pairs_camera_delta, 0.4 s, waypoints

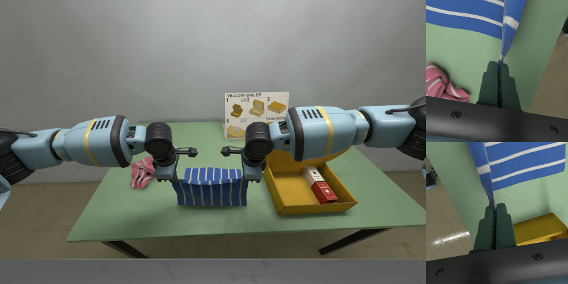R 121 137 527, 0 70 72, 3 -72 70, 2. L -146 138 533, 0 70 71, -3 71 -70, 2. Base. Head 0 42. Camera 1438, 0 -74 -67

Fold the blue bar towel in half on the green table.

R: position x=+0 y=-10 z=+96 rotation rx=+7.1 ry=+0.5 rz=-0.2 grip=-2 | L: position x=-2 y=-11 z=+98 rotation rx=+7.1 ry=+0.6 rz=-0.1 grip=-2 | base forward=+0 left=+0 turn_left=+0.0
